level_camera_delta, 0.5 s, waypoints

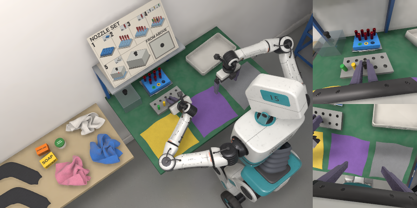R 244 1589 935, 0 100 0, 81 0 58, 128. L -80 1705 921, -45 64 62, 81 0 59, 14. Base. Camera 1763, -8 88 46, 100 9 0

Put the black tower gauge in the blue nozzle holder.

L500494500500501500495 B500500500
